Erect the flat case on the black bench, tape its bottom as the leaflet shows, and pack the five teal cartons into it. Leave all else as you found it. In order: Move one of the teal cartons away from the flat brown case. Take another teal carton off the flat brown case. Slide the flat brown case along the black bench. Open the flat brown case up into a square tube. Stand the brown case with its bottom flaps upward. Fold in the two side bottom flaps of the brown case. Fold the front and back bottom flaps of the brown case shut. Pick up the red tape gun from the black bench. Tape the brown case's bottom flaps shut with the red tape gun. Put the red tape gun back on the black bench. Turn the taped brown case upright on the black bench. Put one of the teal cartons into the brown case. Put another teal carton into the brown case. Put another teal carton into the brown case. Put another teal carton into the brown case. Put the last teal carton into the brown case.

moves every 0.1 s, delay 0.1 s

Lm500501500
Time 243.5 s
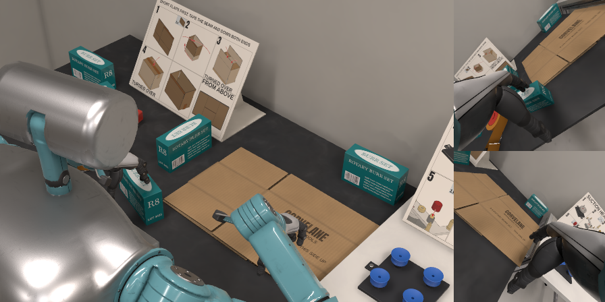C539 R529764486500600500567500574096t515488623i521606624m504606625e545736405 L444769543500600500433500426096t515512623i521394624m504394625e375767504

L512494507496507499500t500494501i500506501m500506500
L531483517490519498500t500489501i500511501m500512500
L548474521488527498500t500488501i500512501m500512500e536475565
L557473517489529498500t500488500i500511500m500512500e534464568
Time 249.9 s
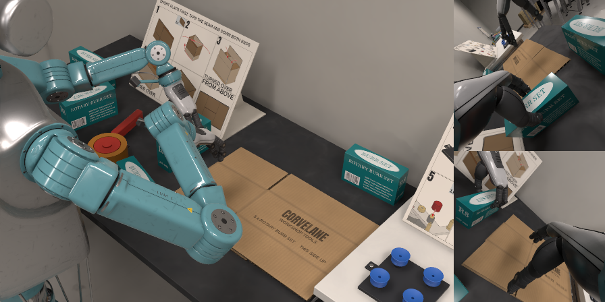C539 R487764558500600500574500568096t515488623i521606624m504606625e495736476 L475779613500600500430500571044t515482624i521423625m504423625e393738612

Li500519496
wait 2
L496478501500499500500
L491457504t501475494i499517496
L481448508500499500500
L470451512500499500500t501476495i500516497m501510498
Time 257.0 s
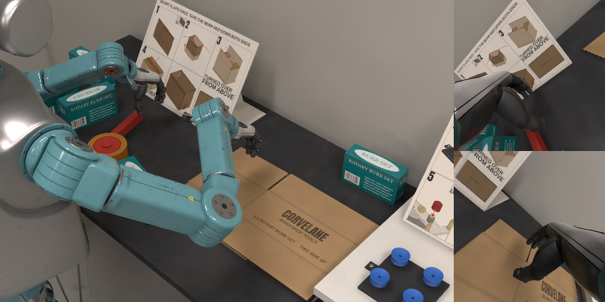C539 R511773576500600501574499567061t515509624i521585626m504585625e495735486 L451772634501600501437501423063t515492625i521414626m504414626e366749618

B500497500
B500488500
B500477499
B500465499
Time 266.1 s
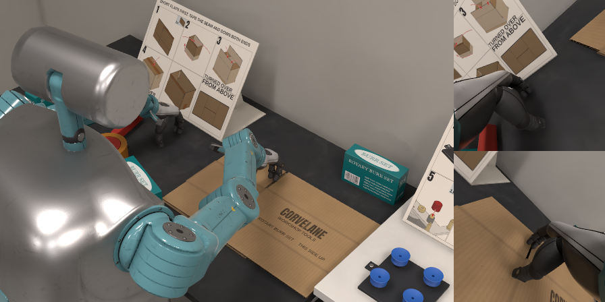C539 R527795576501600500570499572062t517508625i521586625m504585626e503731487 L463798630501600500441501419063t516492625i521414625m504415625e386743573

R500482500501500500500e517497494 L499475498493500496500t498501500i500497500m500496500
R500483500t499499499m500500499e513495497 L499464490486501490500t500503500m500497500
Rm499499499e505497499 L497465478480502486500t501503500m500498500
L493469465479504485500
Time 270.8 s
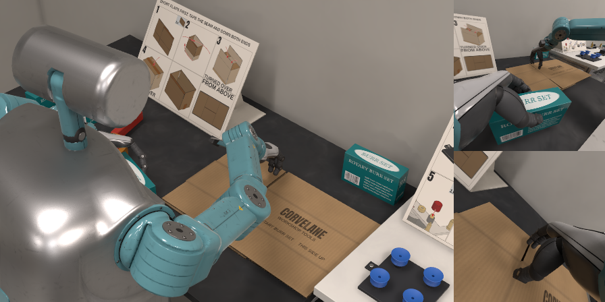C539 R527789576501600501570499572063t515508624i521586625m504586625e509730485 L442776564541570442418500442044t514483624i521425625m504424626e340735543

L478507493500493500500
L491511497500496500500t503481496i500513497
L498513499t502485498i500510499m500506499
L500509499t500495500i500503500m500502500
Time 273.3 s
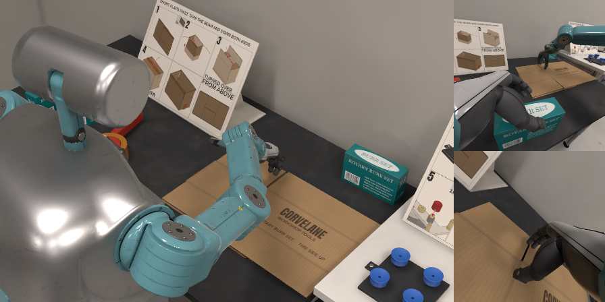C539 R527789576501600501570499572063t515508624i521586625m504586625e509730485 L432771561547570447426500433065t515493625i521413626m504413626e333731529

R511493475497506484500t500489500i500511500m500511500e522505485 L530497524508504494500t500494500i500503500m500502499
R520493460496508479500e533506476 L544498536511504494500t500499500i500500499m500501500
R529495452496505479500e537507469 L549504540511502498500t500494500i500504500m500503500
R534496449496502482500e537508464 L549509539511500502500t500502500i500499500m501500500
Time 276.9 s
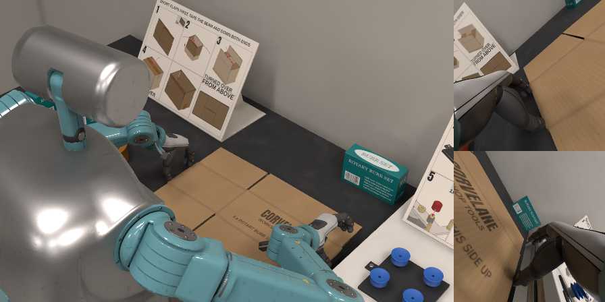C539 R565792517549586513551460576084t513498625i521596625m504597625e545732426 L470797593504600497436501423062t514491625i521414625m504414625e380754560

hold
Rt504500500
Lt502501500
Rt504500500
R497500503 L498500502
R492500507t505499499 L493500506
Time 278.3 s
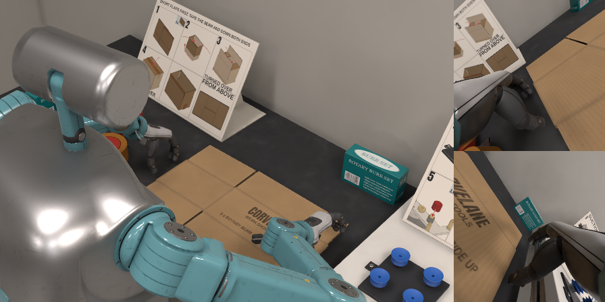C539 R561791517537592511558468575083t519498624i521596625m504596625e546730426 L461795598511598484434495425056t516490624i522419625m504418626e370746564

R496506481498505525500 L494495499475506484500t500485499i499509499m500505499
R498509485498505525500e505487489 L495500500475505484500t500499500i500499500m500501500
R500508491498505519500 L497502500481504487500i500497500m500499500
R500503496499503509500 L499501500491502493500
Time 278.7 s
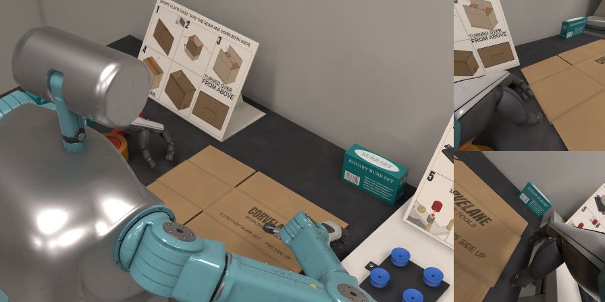C539 R558793509503600507571493570083t515497624i521595625m504596625e548725419 L459792597528582450426486435042t516480624i521425625m504422625e367742566

L501500499497501498500m500499500
hold
Lt500501500
hold
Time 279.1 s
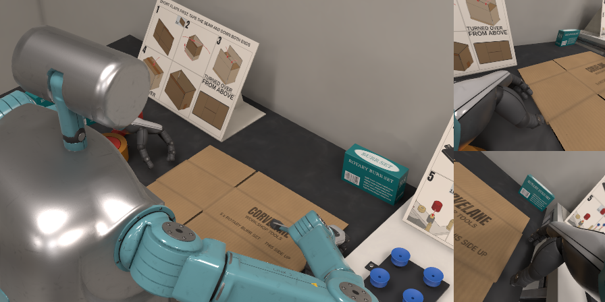C539 R558794508495600506573499568083t515497624i521595625m504596625e549724419 L459792597532575442423485438051t515486624i521420625m504420625e369744566

hold
hold
R499501501
hold
hold
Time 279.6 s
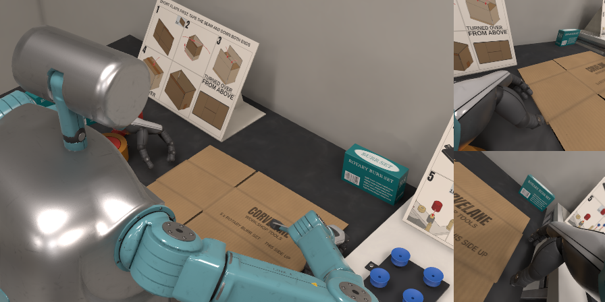C539 R558794509495600506573499568083t515497624i521595625m504596625e548724419 L459792597532575442423485438052t515486624i521420625m504420625e369744566

hold
R499502500500500501500 L499503500
R497505501 L499506500
R496507501 L499508500
R497506501500499500500 L500507500
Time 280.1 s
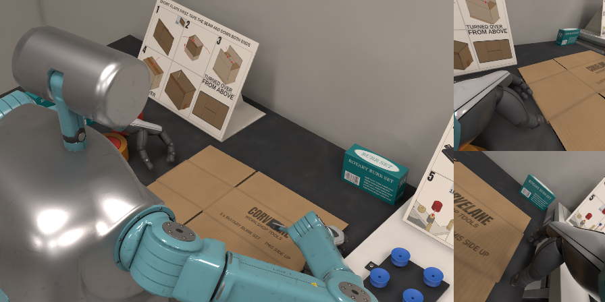C539 R557795509494600506573500568083t515497624i521595625m504596625e548725419 L459793597532575442423485438052t515486624i521420625m504420625e369744565

R498504501 L500504499
hold
hold
hold
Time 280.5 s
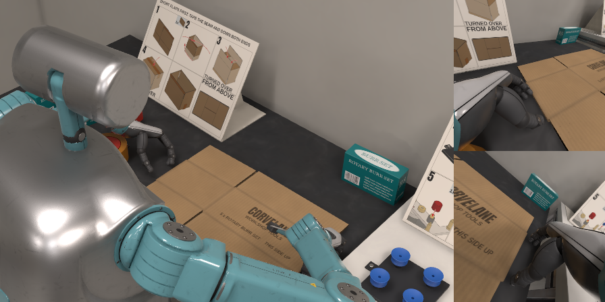C539 R556797509494600506572500569083t515497624i521595625m504596625e548726420 L458795596532575442423485438052t515486624i521420625m504420625e369745565

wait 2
L500502500
L500505500
L500505500
L500500500
hold
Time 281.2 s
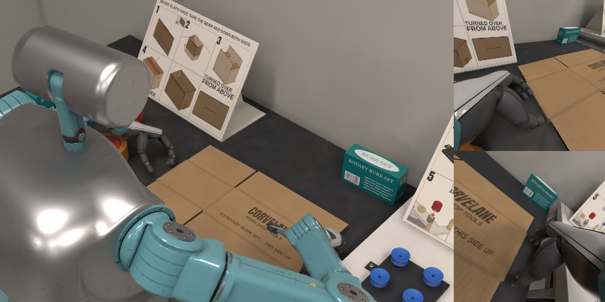C539 R556797509494600506572500569083t515497624i521595625m504596625e548726420 L459796597533575442423485438051t515486624i521420625m505421625e370745564

Lm499498501
hold
hold
hold
R497501503 L503500496m500498500
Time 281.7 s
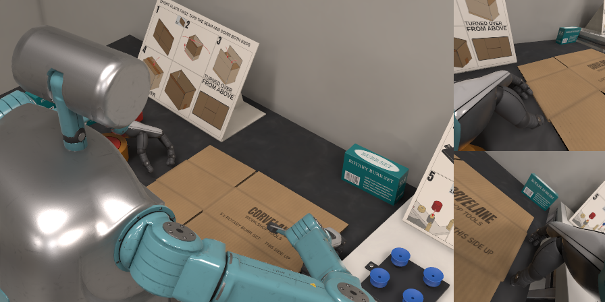C539 R556797509494600506572500569083t515497624i521595625m504596625e548726420 L459795597532575442423485438051t515486624i521420625m504420625e369745565

R493501507 L507500493500501500500
R491501509 L509500491
R491500508 L509500492
R492498507 L507500493
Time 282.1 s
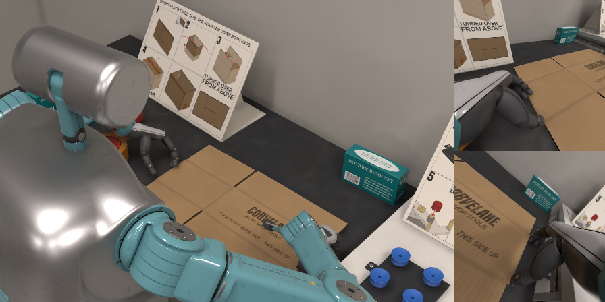C539 R554797512494600506573500569083t514498624i520595625m504596625e548727422 L461795594532575442423485438052t515486624i521420625m503420625e370746564

R491494507t502500500 L507500493m501498501
R490492509t505500500i503500500 L507500492
R489490509t507500500i503500500 L507500492
R490483508502499502500t509499501i504500501 L505500494m502496503
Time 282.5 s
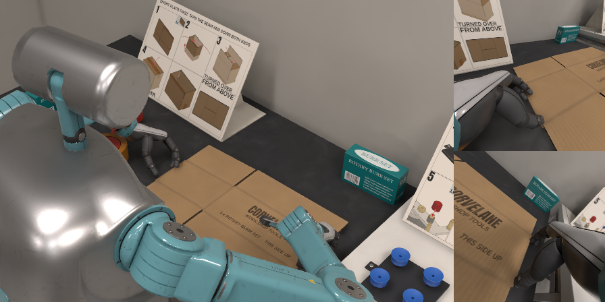C539 R553795513495600505574500568082t508499624i517596625m504596625e547727423 L462795594532576444424485437051t515486624i521420625m501422624e370746564

R492475506503498502500t511499501i506500501 L502500496m503495503
R492472506504498504500t513499501i506499501 L500501498m504495503
R492474506504498505500t514499501i506499501 L499501499m504494502
R494483505t513499500i506499500e503491498 Lm504495502
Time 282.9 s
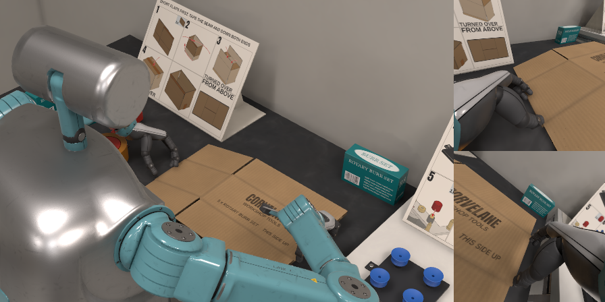C539 R552786514492599508573500568083t511498624i518596625m504596625e549724422 L461795594532576443424485437051t515486624i521420625m502421625e370746564

R495494504502499502500i507499500e502495500 Lm505495502
Rt506500500i504501500
Rt502506501i501497501m500498500 Lm505495501
Rt501506501i500496501
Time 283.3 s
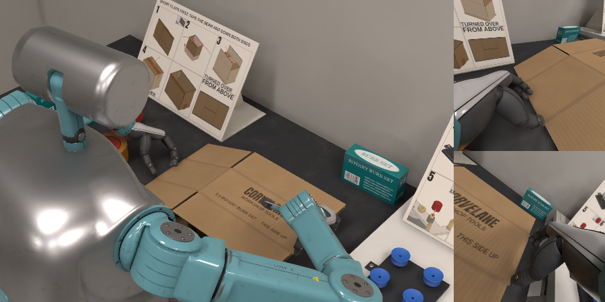C539 R552783514491599510573500568083t515498624i521596625m504596625e550722421 L461795595532576443424485437052t515486624i521420625m504420626e370745564

R493493505502499503500t501504500i500497500m500498500 L503501496499501499500
R490480508505499506500t502502500i501498500 L502500496500500498500
R486470512507499508500t503501500 L501499497
R483469515508499508500t504500501i503498501 L501499498501500498500m503496500
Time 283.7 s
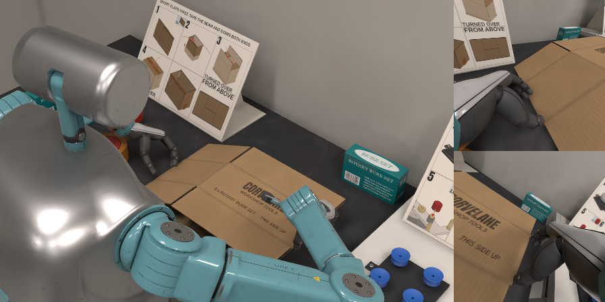C539 R549776517485598516574500568081t511500624i518597625m504594625e550720420 L460795595533576444424486436053t515486624i522419625m505418627e369746564

R480472517507498508500 L500499499501500498500
R477475519507498508500m500502500 L500499499501500498500i499502501m503498499
R473479522506498507500t504499500i503498500 L500499499501499497500
R470483526505499506500t504500500e500500523 L498501500501499498500m501500499
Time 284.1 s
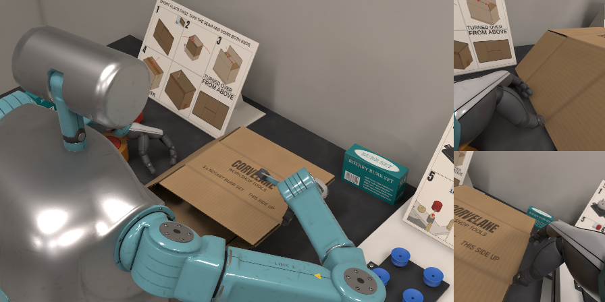C539 R542764524477594525573500568082t511500625i518597625m504595625e551719423 L460794595537576447426490434053t515487624i520421626m507416626e367745563

R465487530504499506500t504502501i503496501m500499500e499500529 L498502500501500498500m497503499
R461493532503498506500t504502501m500499500e495506534 L498503500501500499500
R459502534502498505500i503498501e491512537 L498503501499499498500i501499500m498503500
R459510534501499503500e488515540 L497502501498500498500i502499500
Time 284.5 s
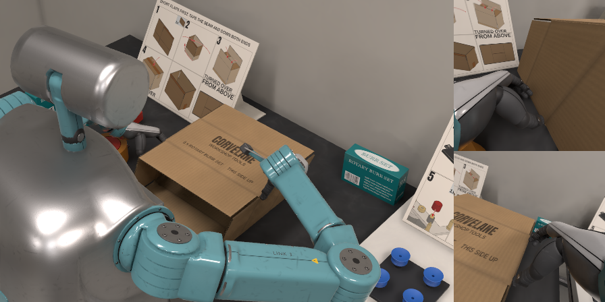C539 R528755537470590531573500569082t514498625i521596625m504595625e550718436 L458794596540576449427493432052t515487624i520421626m505419625e365745561

R460518533i500497500e485514544 L496500503495501496500i502499500
R461522532496500499500 L495496506492501493500
R463511534497500496500 L491492509491501490500i502499500
R464512531496500495500 L487490512491501489500i502499500
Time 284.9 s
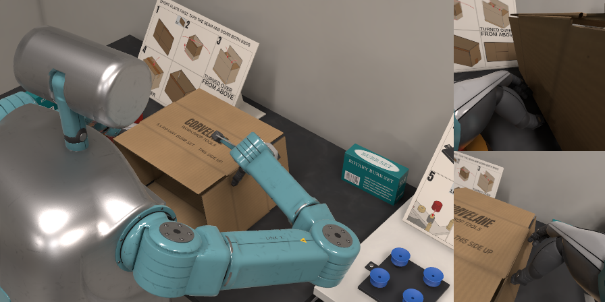C539 R513761550471592528573502569079t514500625i521594625m504595625e543723455 L456792599546567442426493433052t515487624i521420626m505420625e366747561

R466517530496500495500t501500500i501500500m500501500 L484492515491500490500
R469524529496500495500t501499500e470505538 L480493520491500491500
R476521521i500501500 L482495516494500493500
R488510510 L491496509497500496500
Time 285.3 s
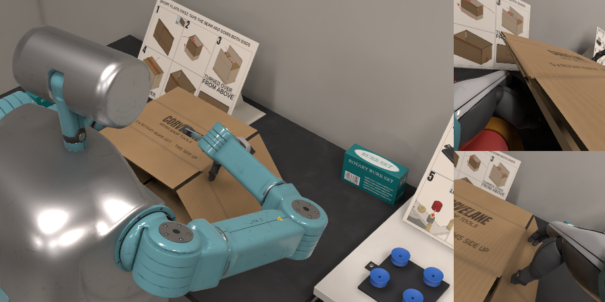C539 R502768561476594523573501569080t515500625i521594625m504595625e534725468 L449789605554554435425494434052t515487624i522419626m505420625e368748561

L498499502
R501501500500500500500
R500501500t500501500i500499500 Li500500499
Rt500502500m500499500
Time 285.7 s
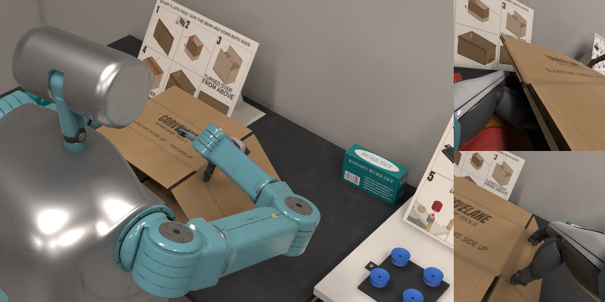C539 R500770562477595523573501569081t515499625i521595625m504595625e531725471 L448789606555552434425495434052t515487624i522419626m505420625e370748562

hold
hold
Rt501500500 Li499501501
Rm500501500
hold
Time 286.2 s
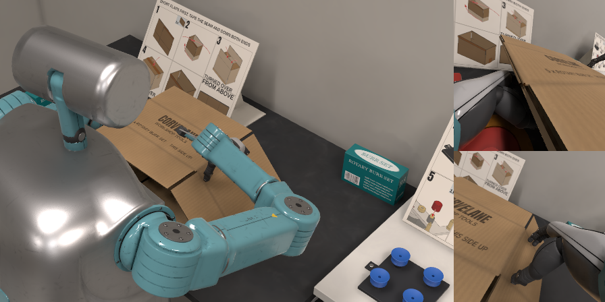C539 R500770562477595523573501569079t515500625i521594625m504595625e531725471 L448789606555552434425494434052t515487624i521419625m505420625e370748562

Rt500499500i500501500
hold
Li501500500
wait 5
Li501499500
hold
hold
R507494494501500500500 L505499496502501501500
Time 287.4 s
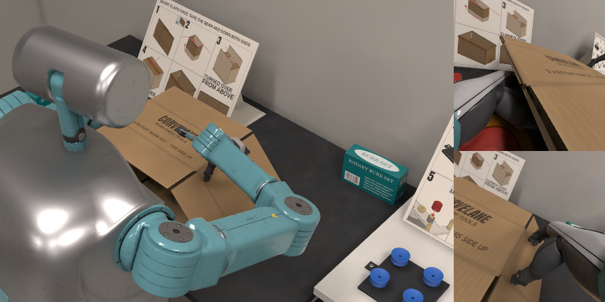C539 R500770562477595523573501569081t514499625i521595625m504595625e531725471 L448789606555552434425494434052t515487624i521420626m505420625e370748562

R519483483502500502500 L513497488504501504500
R530477473503500504500 L515494486504500504500i501500499
R534478468504500505500e531491458 L509492491503500503500
R535485468504500506500e528493454 L503492497500500501500
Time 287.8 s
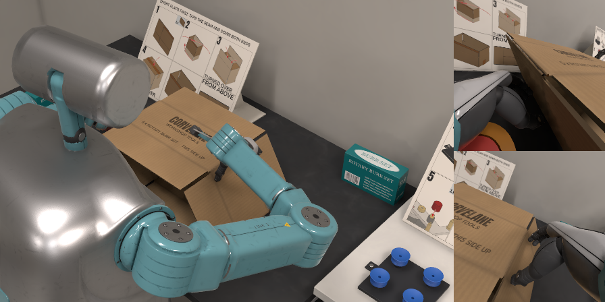C539 R511762552473592527573501569081t514499625i521596625m504595625e541723458 L453787602551558437425494434052t515487624i522420625m505420625e367747561

R534492470504501508500t501499499e522497452 L500493499498499501500i499500500
R529501474503502512500 L502493500495498503500t500506500i499494501m499494500
R517503485502501510500 L502496500495498503500t500511500i499489501m499489500
R506503496t500499500 Lt500515500i500486500m500485500
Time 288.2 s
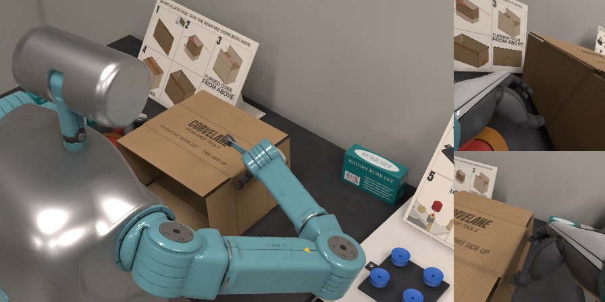C539 R521760542462587532573507567082t515498624i521596625m504595625e547723443 L453784602551556435427489433058t515489625i521416625m504417625e366746562

R500501501500500501500
hold
R500500500
hold
R507513494501503513500 L506496500493497504500
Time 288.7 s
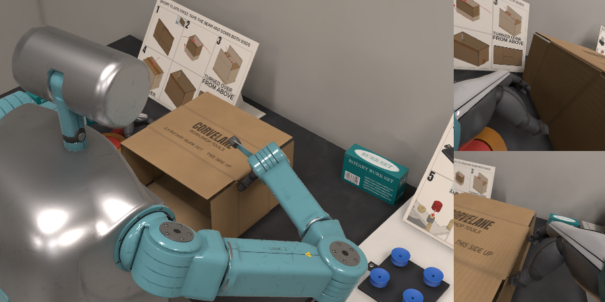C539 R521761542460586532573508568083t515498624i521596625m504595625e547723441 L453784602551556435427488433083t515503624i521405625m504404625e366745562

R517531486502506530500 L513489499483494510500
R520538485503508536500 L517486498480493512500
R515534490503508532500 L515488498483494510500
R507527496502506528500 L510492499485495508500
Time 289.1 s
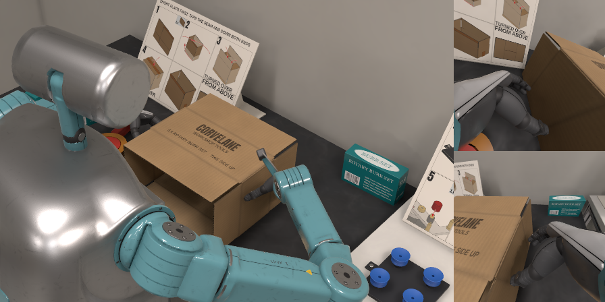C539 R525770538437568538571531563083t515498624i521596625m504595625e546729431 L457781601550549428434467432084t515503624i521404625m504404625e368742567

R502520499502506526500 L507495500485495508500
R501512500502505518500 L504497500490496506500
R500505500501502508500
hold
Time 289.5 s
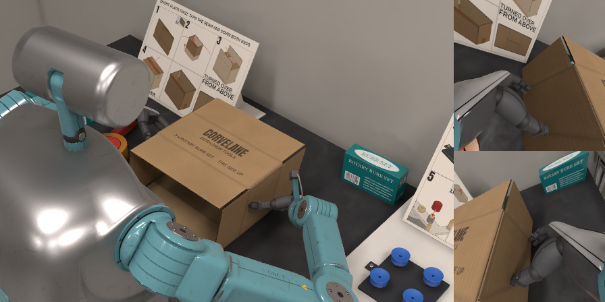C539 R527778538421539546561553559083t515498624i521596625m504595625e543736429 L461778600550540423444447436084t515503624i521404625m504404625e371740571

L500500500500500500500
hold
hold
R495501506503503503500 L499501502497498496500
R489502511506506505500 L499502503494497493500
